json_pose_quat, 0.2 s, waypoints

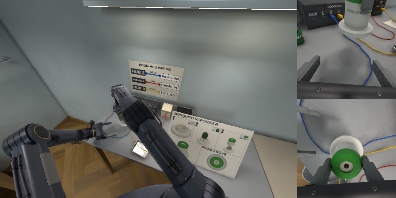R 606 17 152, 0 0 -100, 57 -82 0, 59. L 592 119 57, 28 -88 -38, -95 -30 0, 106. Base. Camera 56 -19 769, 73 -19 -66, -25 -97 0
{"right": {"position": [0.606, 0.017, 0.152], "rotation": [0.000, -0.954, -0.300, 0.002], "gripper": 0.059}, "left": {"position": [0.592, 0.119, 0.057], "rotation": [0.330, 0.670, -0.490, 0.450], "gripper": 0.106}, "base": [0.000, 0.000, 0.000]}

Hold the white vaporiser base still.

{"right": {"position": [0.610, 0.041, 0.114], "rotation": [-0.002, -0.966, -0.258, 0.001], "gripper": 0.049}, "left": {"position": [0.591, 0.119, 0.057], "rotation": [0.329, 0.670, -0.490, 0.450]}, "base": [0.000, 0.000, 0.001]}
